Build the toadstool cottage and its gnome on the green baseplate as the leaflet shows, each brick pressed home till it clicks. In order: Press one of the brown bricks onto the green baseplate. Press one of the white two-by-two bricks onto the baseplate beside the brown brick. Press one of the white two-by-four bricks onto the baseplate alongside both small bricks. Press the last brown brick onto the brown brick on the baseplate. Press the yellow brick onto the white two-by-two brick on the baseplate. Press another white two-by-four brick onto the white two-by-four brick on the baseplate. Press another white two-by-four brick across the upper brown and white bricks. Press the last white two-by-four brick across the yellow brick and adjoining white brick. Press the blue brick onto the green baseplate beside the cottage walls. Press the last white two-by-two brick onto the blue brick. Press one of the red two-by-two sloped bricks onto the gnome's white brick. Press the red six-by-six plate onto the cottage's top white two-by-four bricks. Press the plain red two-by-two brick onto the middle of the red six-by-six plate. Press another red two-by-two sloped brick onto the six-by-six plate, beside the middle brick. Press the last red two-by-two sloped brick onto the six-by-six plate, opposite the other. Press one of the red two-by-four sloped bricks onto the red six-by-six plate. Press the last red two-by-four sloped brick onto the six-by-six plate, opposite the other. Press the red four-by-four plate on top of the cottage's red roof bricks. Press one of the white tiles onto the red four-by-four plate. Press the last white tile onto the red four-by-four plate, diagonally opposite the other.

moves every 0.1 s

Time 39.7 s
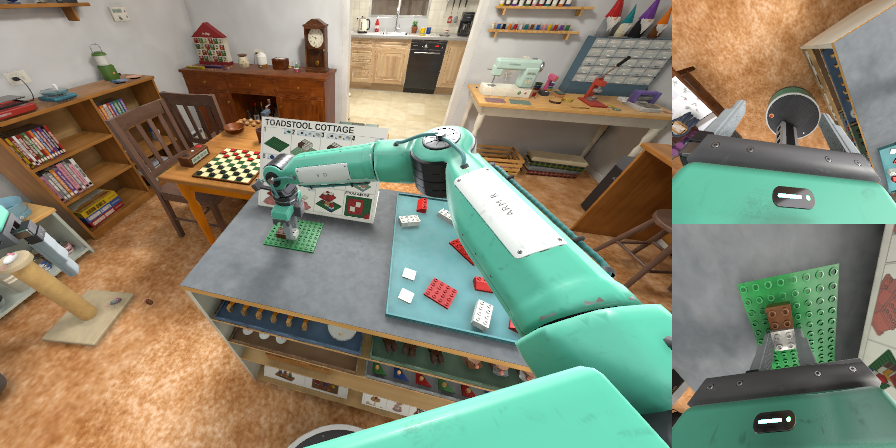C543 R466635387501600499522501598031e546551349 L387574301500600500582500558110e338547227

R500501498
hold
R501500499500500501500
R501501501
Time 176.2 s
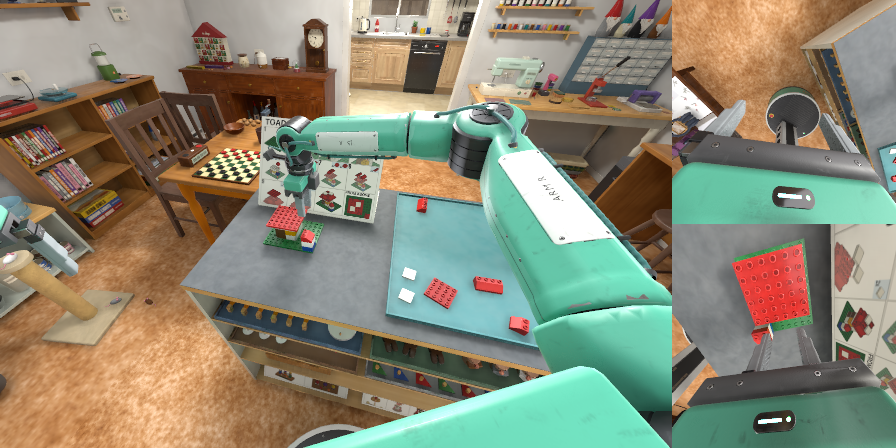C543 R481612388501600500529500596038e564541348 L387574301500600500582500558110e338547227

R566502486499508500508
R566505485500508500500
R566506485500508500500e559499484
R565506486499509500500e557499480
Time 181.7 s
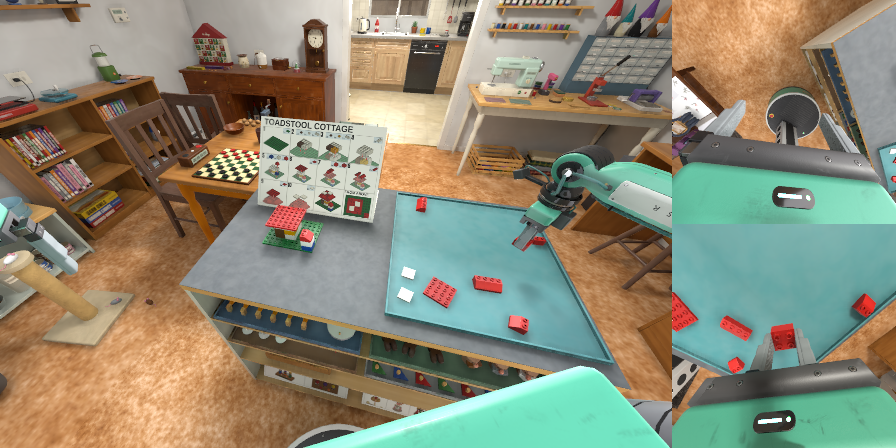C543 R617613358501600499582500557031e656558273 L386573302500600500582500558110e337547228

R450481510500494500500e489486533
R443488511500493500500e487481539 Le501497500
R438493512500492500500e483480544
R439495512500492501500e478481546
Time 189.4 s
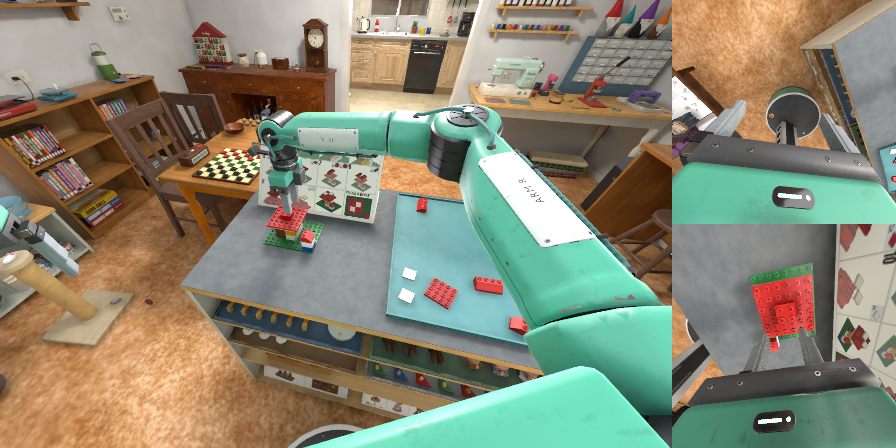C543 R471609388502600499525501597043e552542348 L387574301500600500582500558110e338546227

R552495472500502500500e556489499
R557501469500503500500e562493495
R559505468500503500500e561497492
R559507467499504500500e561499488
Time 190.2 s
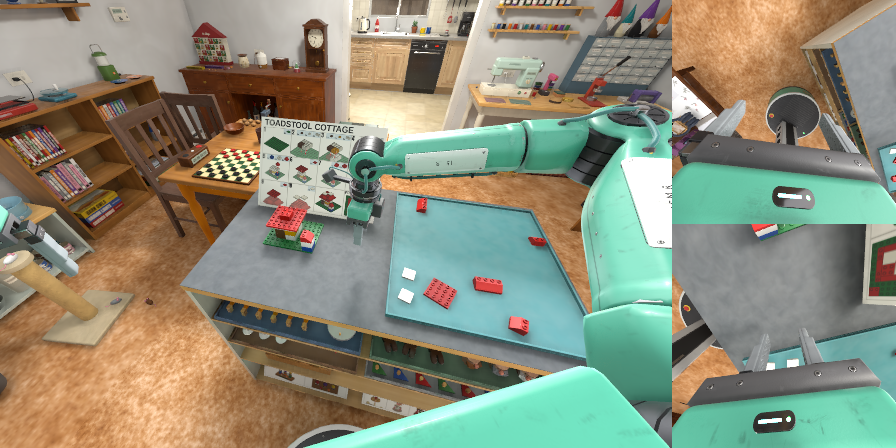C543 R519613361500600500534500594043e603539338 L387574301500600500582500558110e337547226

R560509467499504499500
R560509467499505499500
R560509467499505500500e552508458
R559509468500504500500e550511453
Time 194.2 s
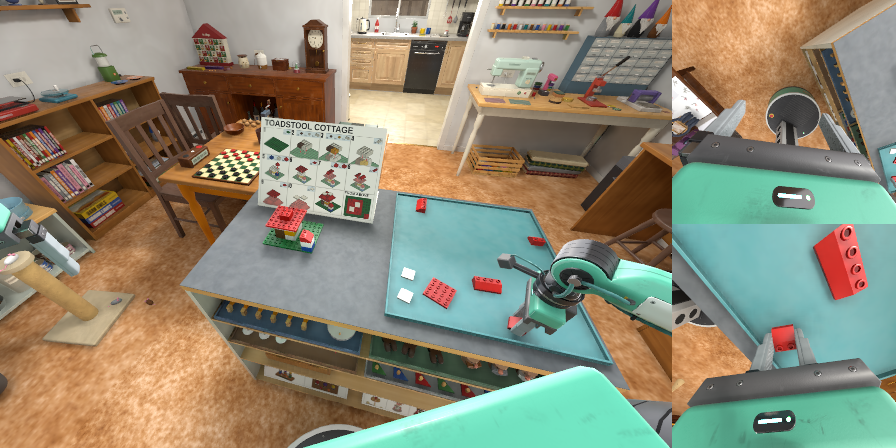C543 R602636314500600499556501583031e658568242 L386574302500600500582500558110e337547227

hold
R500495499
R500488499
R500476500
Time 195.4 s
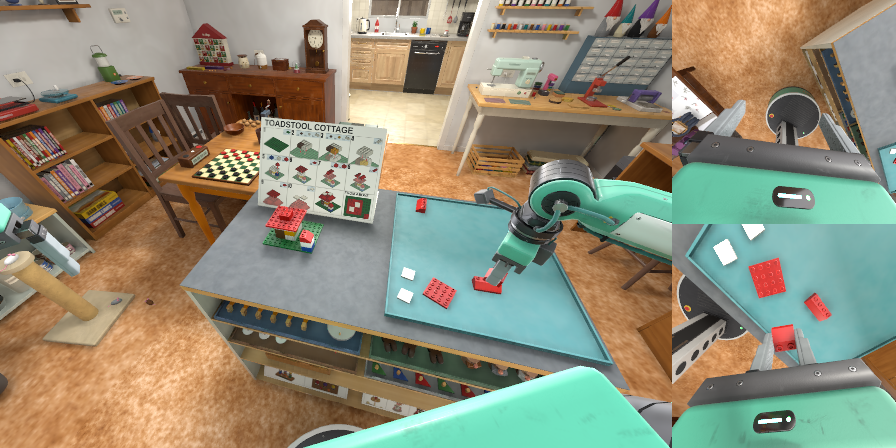C543 R580606329501600499571500570031e656558272 L386574302500600500582500558110e337547227

R445495532500514501500
R444498533501515500500
R444500534501515501500e461473567
R444499533501515501500e457477561
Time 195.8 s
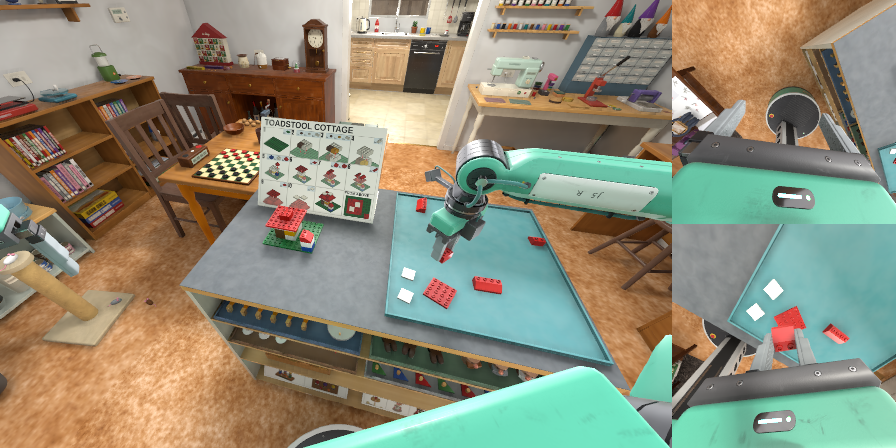C543 R556605343501600499585500553031e643546303 L387574301500600500582500558110e337546227

R444499533501515501500e452483557
R444499534501515501500e449486552
R445499534501515501500e447488546
R445499534501515501500e444491542
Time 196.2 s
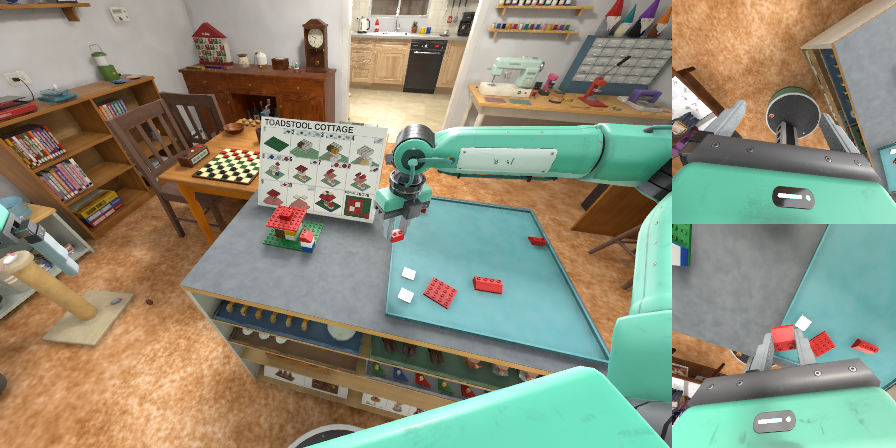C543 R532605358501600499595499533031e622539325 L387574301500600500582500558110e337547227

R444500534501515501500e444493537
R445500534501515501500
R446499534501515500500
R446499535501515500500
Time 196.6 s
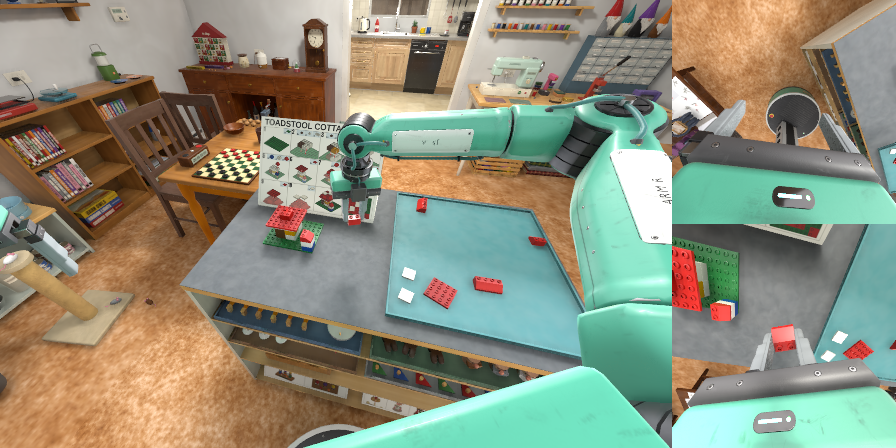C543 R508605373501600499599499511031e597536340 L387574301500600500582500558110e337547227

R446499535501515501500
R446500535501515501500
R447501534501514501500
R448502534501514500500
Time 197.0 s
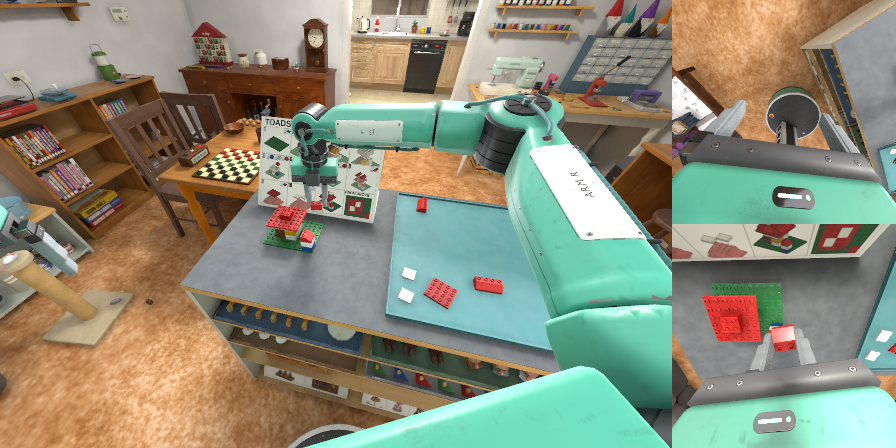C543 R485605388501600499599499489031e571538347 L387574301500600500582500558110e337547227

R451504532502513500500
R457508529502510501500
R466512524501507501500
R479516517
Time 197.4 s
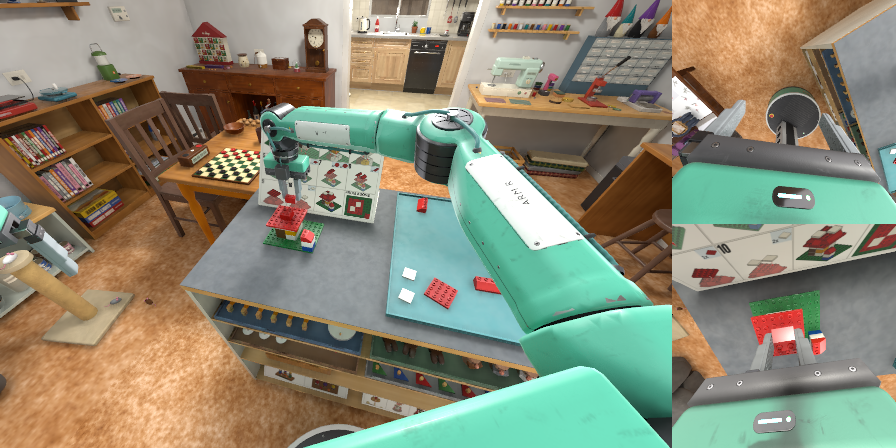C543 R467609399501600499597499476031e546543348 L387574301500600500582500558110e338546227

R491521509
R500521504
R502515501
R502508500
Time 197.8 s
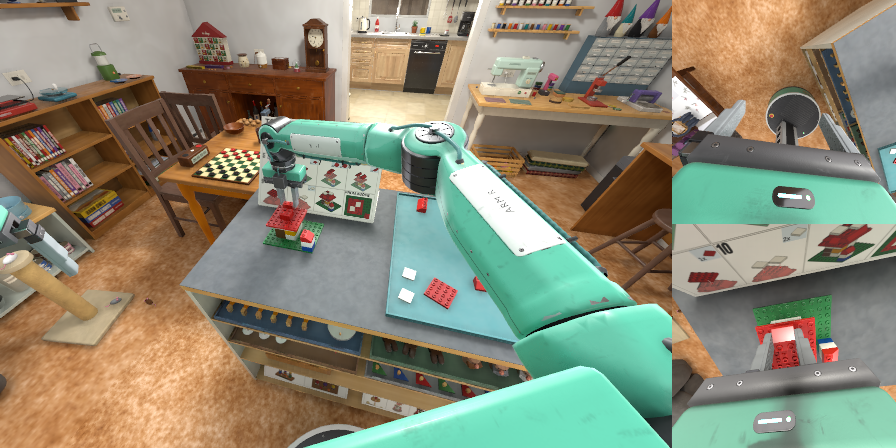C543 R465617400501600500597499476031e541549348 L387574301500600500582500558110e337546227

hold
hold
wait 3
R502499499
R503499499
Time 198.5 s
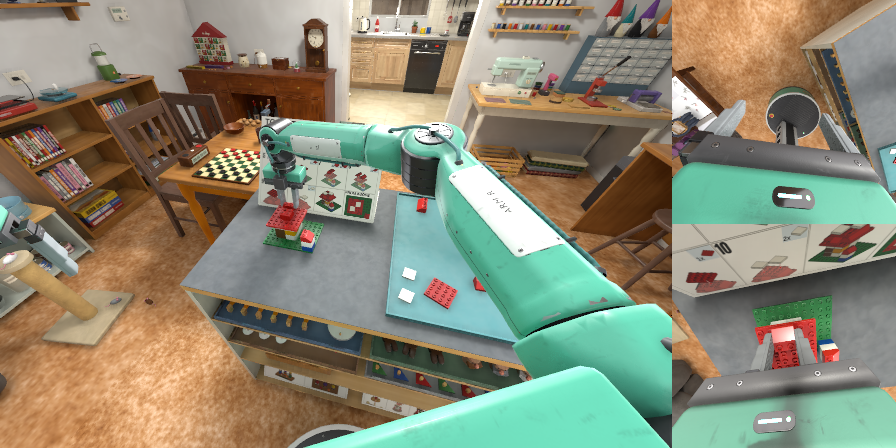C543 R465618401501600500597499476031e541549348 L387574301500600500582500558110e338546227

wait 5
R502499499
hold
hold
hold
R501499498501501500500
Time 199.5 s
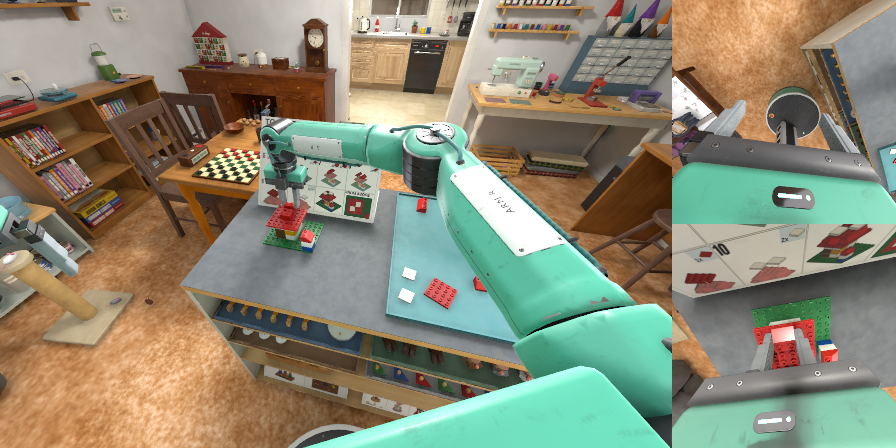C543 R466618401501600500597499476031e542549348 L387574301500600500582500558110e338546227

R502499497
R502500497
R502501498
R501502498
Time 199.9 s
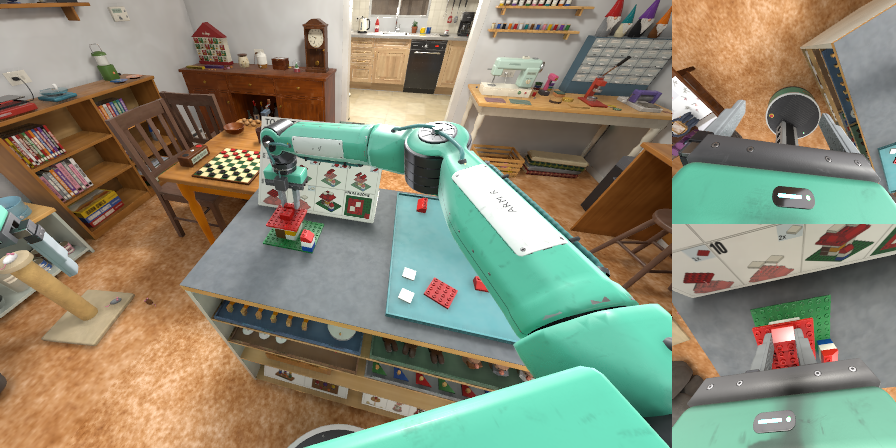C543 R466618400501600501597499475031e542549348 L387574301500600500582500558110e338546227

hold
R499499499
R500499500
R502499499
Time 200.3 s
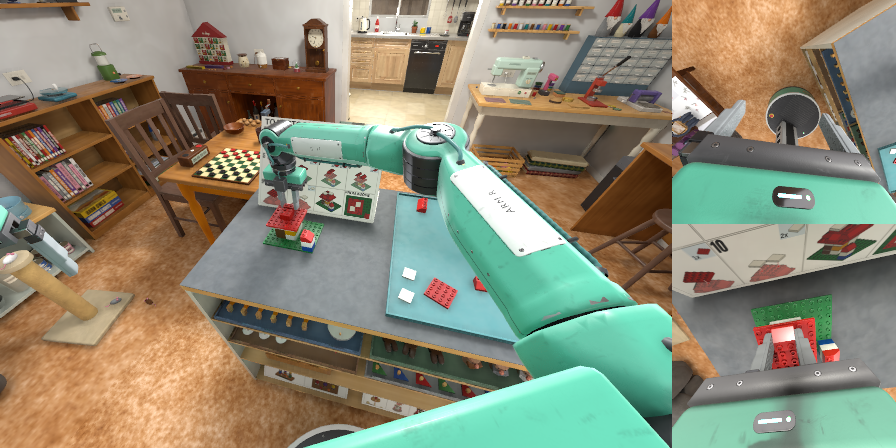C543 R465619400501600501597499475031e542549348 L387574301500600500582500558110e338546227

R505499499
R504499498
hold
R501502499
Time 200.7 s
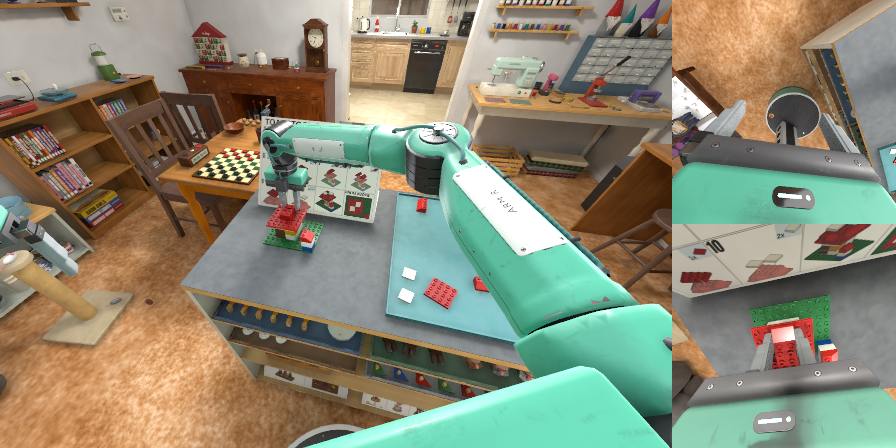C543 R466619400501600501597499475031e543549348 L387574301500600500582500558110e337546227

R500505501
R500507500501500500500
R500509500
R501510500
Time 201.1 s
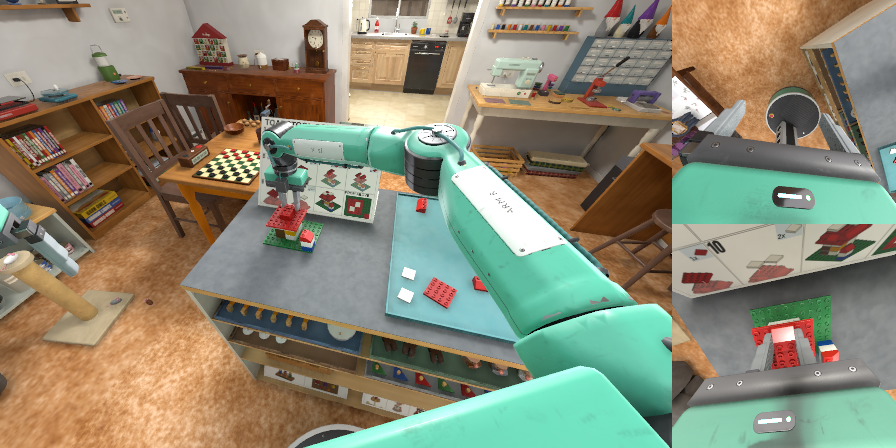C543 R466619401500600501597500475031e542550349 L387574301500600500582500558110e337547227

R501510500499500499500
hold
hold
R501510500500500500500
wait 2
R501505500
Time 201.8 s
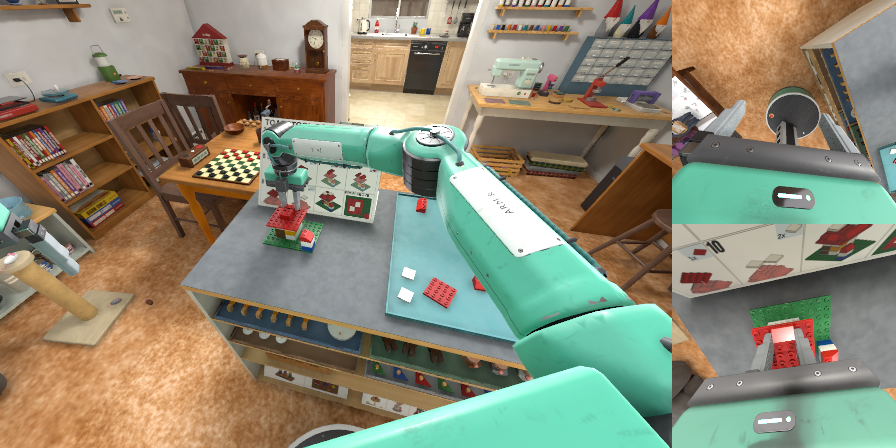C543 R466619401501600500597499475031e541550349 L387574302500600500582500558110e337547228

R501500500
R501497500
R501496499
R500496498
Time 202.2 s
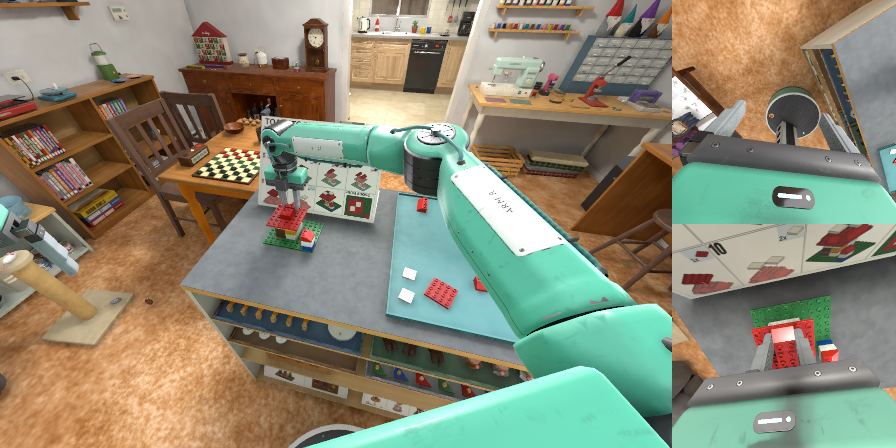C543 R466618400501600500597499475031e542549348 L387574301500600500582500558110e338546227

R499499497501500500500
R500501497
R500502498
R501502499
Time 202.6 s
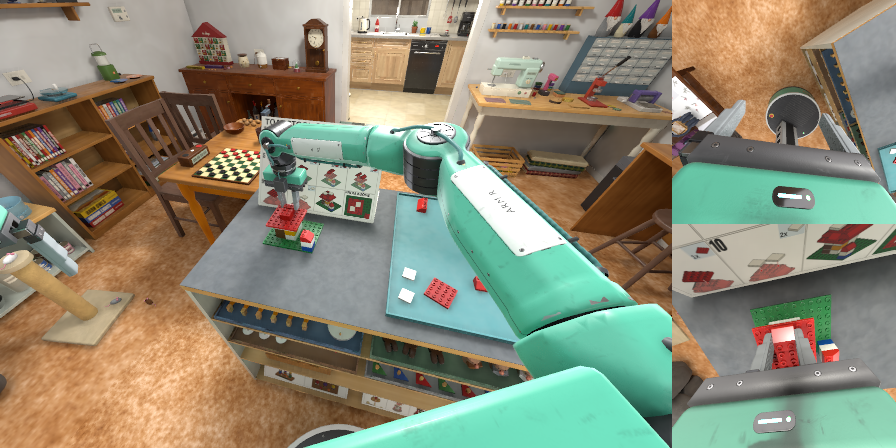C543 R465619400501600501597499475031e542549348 L387574301500600500582500558110e338546227

hold
R500500499
hold
R501500499
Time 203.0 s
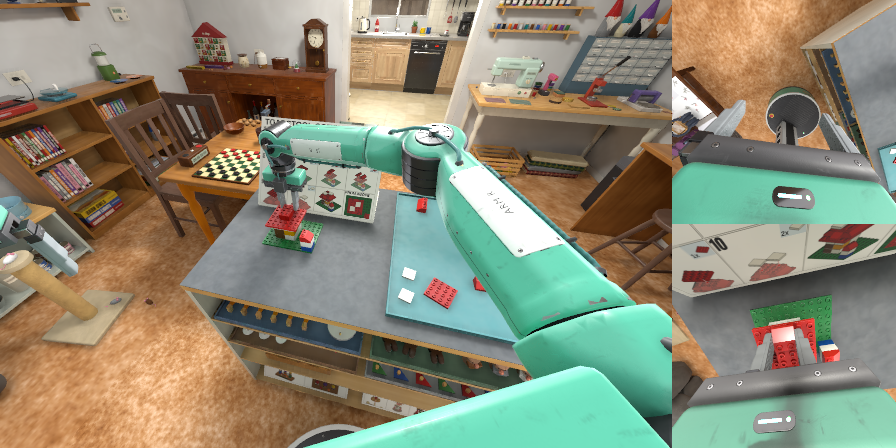C543 R465619400501600501597499475031e541550348 L387574301500600500582500558110e337546227

R504500499
hold
R504501498
R502503499
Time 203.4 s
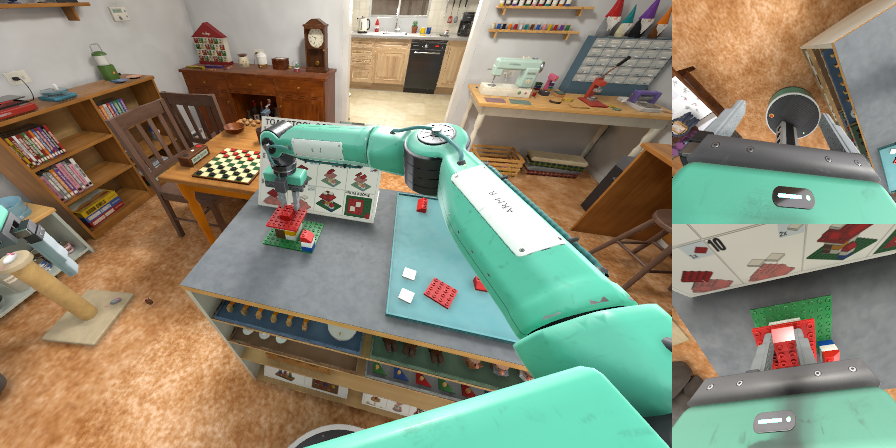C543 R466619400501600501597499475031e542549348 L387574301500600500582500558110e338546227

R501506500
R500509501
R500511501501500500500
R501509500500500500500
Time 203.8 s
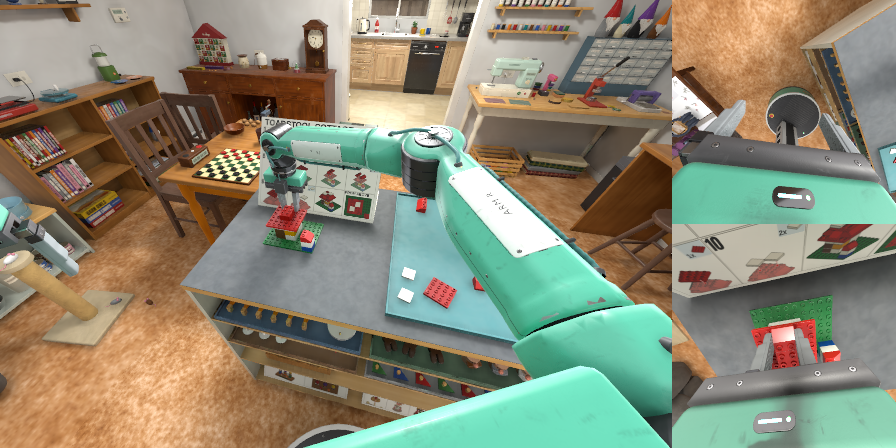C543 R465620400501600501597499475031e541550349 L387574301500600500582500558110e337547227

R501510500
R501510500499500500500
hold
hold
R501504500
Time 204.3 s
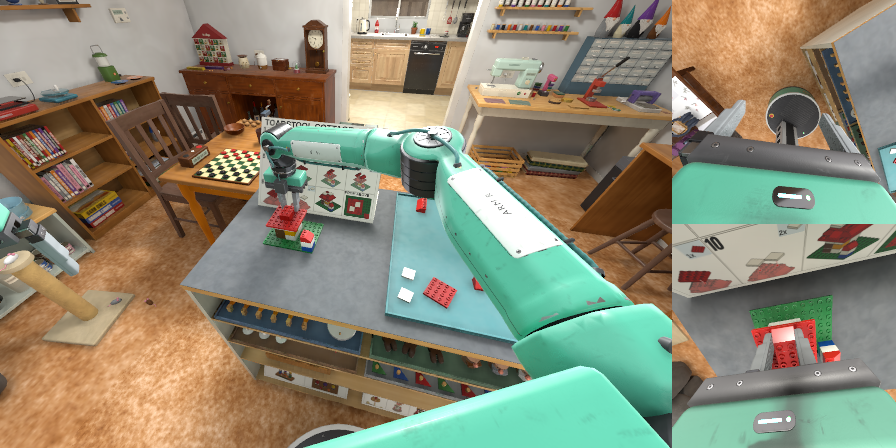C543 R465620401501600500597499475031e541551349 L387574302500600500582500558110e337547228

R501500500
R501499500
R502498499500500500512e498496499
hold
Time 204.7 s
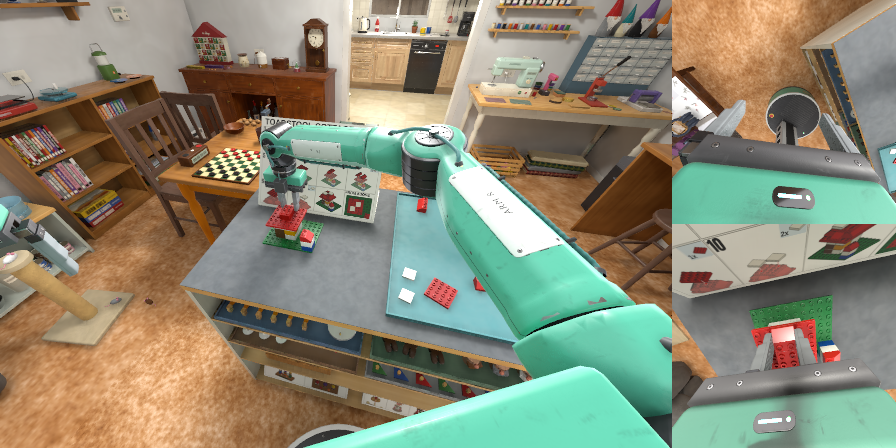C543 R465620400501600500597499475036e541549348 L387574301500600500582500558110e338546227

hold
hold
R501498499
R501493499
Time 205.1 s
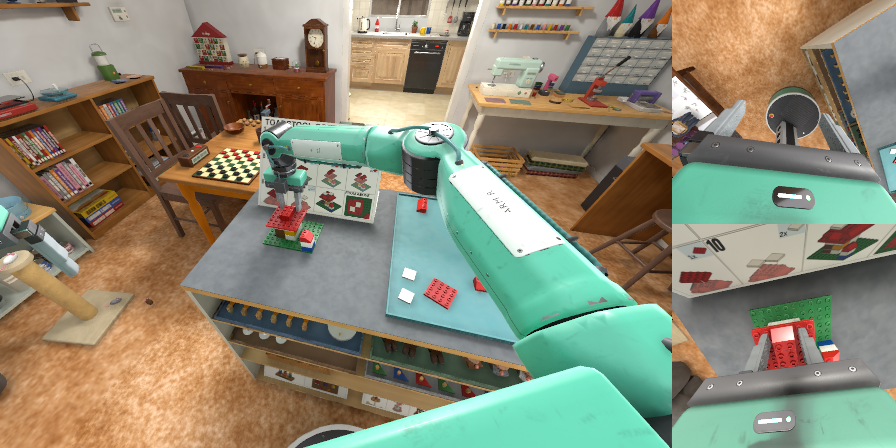C543 R466620400501600500597499475043e541549348 L387574301500600500582500558110e338547226

R501485499
R504478498
R510475497
R524478497
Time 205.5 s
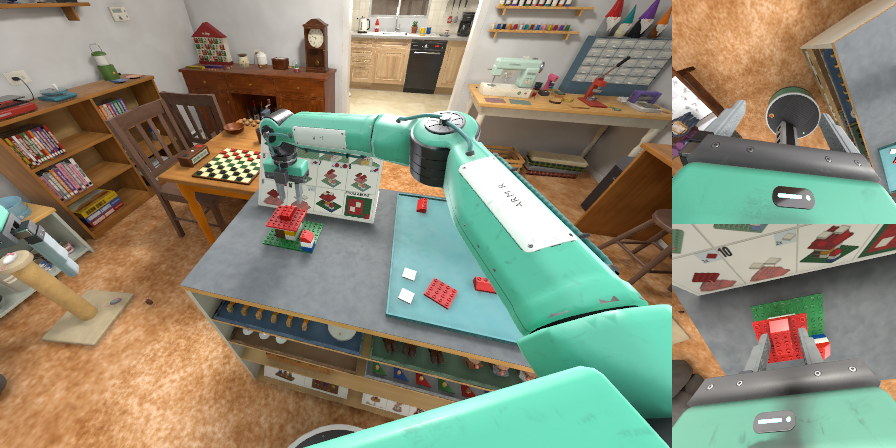C543 R468611399501600500597499475043e544545348 L387574301500600500582500558110e338547227

R538484496
R552491495
R561497493
R564502493
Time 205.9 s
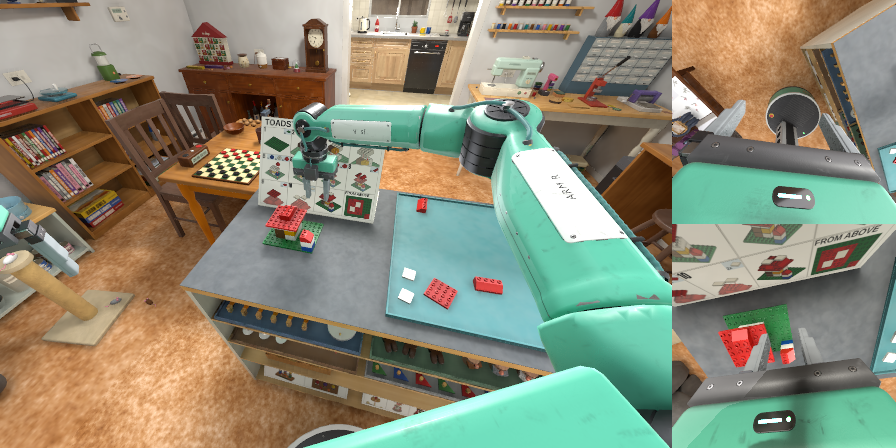C543 R490608397501600501597499475043e565540348 L387574301500600500582500558110e337547227

R563505492499499500500
R563506492
R564506493
R563506493500499500500e550503484
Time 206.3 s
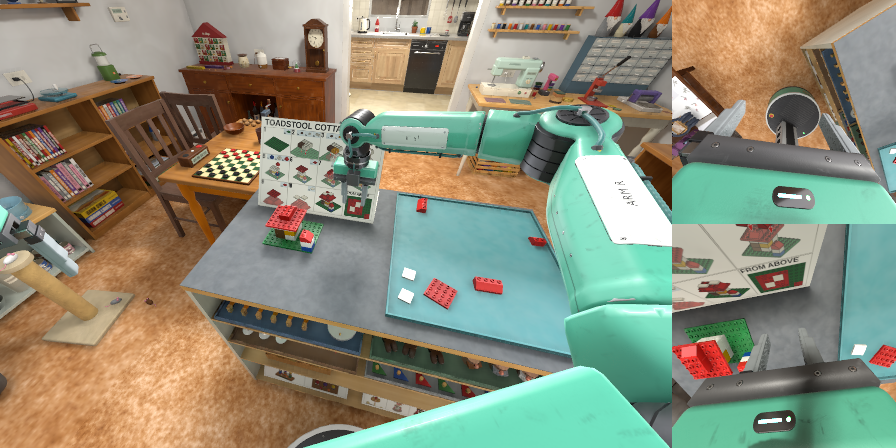C543 R517611394501600500597499476043e590541343 L387574301500600500582500558110e337547226

R564506493e548502481
R564506493e547502478
R563506493
R563506493499499500500
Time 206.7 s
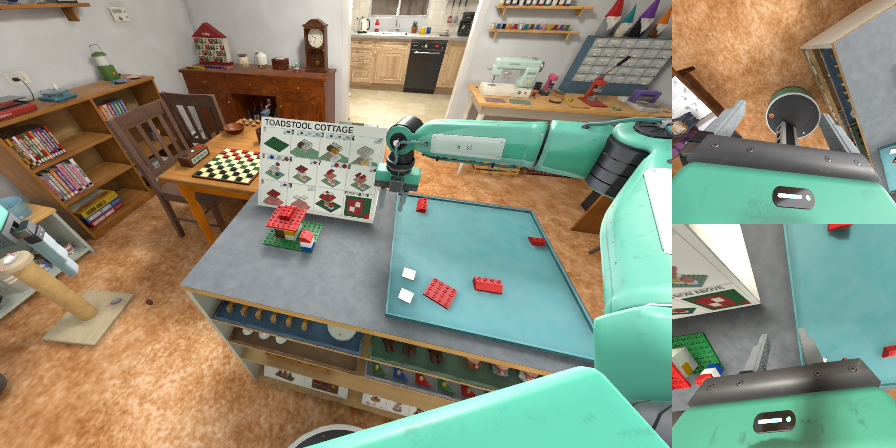C543 R543614391500600500597500477043e612542333 L387574301500600500582500558110e337547227

R562506493
R563507493
R562506493
R563506493500499499500e531505470
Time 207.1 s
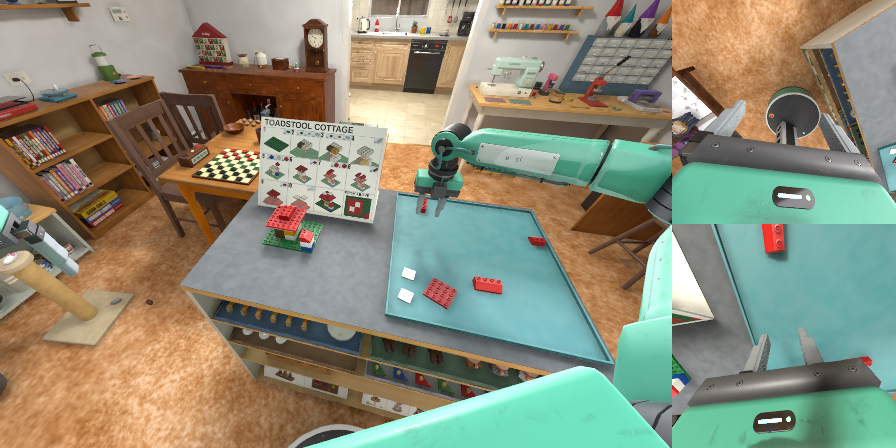C543 R570617388500600499598500478043e629546320 L387574301500600500582500558110e337547227

R562506493
R561506493
R562506493500499500500
R562506493
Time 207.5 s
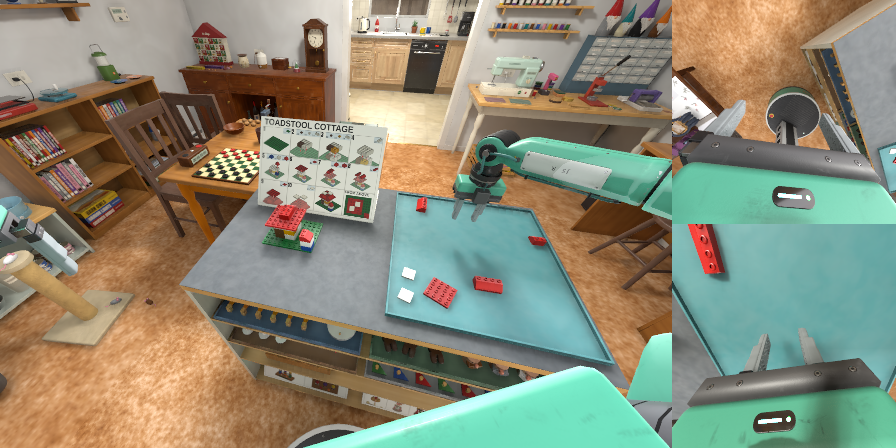C543 R597619385500600499598500480043e640549307 L387574301500600500582500558110e337546227

R562506493
R562506493e515505475
R562506493e512503479
R561505493500499499500
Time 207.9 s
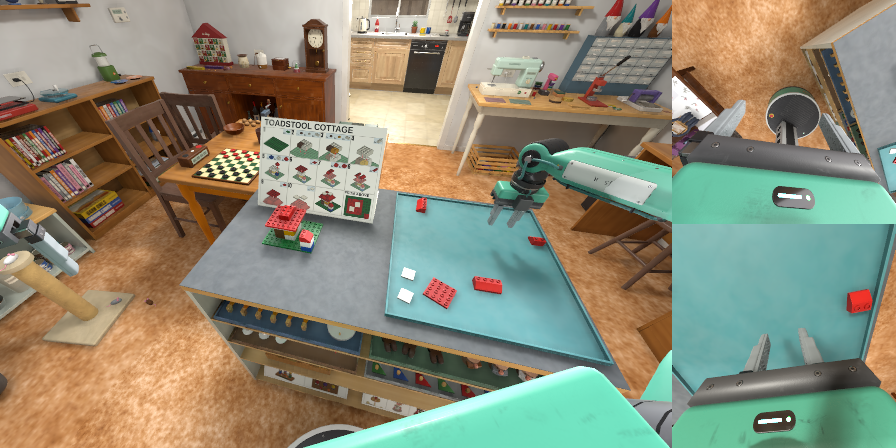C543 R623622382500600499598500480043e648552295 L387574301500600500582500558110e337547227

R560506493
R556505493
R548504494500499500500
R537503496
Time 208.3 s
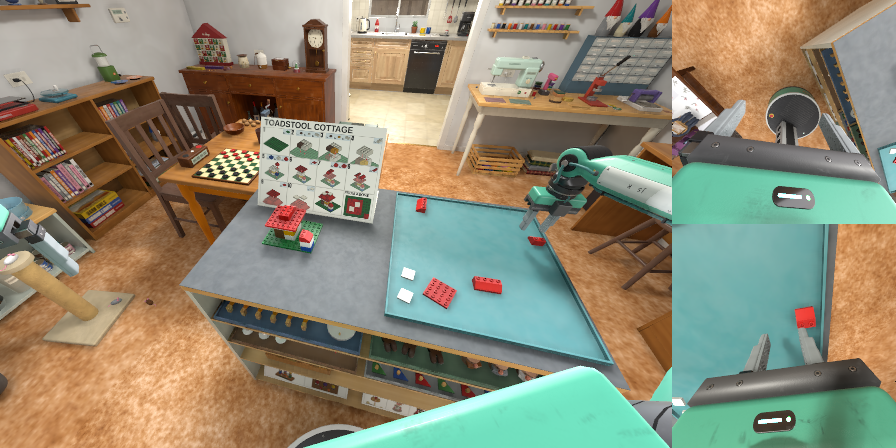C543 R646625380500600499598500481043e650555289 L386574301500600500582500558110e337547227

R529502496
R520501497
R512500498
R505499498
